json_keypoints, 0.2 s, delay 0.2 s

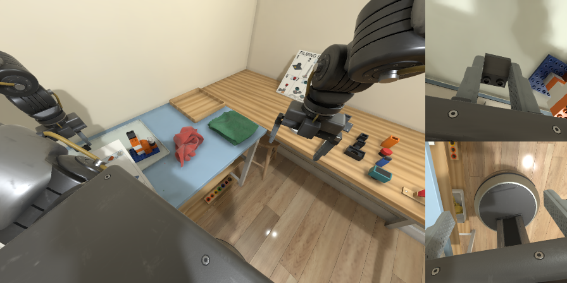R 456 -12 263, 0 0 -100, 0 -100 0, 110. L 146 668 147, 0 0 -100, 99 -13 0, 30. Base. Camera 117 43 570, 57 36 -74, 54 -84 0
{"right": {"points": [456.4, -11.7, 382.7, 456.4, 53.2, 262.7, 456.5, -76.8, 262.8]}, "left": {"points": [146.1, 667.2, 266.7, 171.1, 664.3, 146.6, 121.1, 670.9, 146.7]}, "base": [0.0, 0.0, 0.000]}

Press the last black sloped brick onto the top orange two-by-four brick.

{"left": {"points": [236.6, 603.7, 282.5, 246.4, 600.7, 162.5, 227.3, 606.8, 162.5]}, "base": [0.0, -0.1, 0.000]}
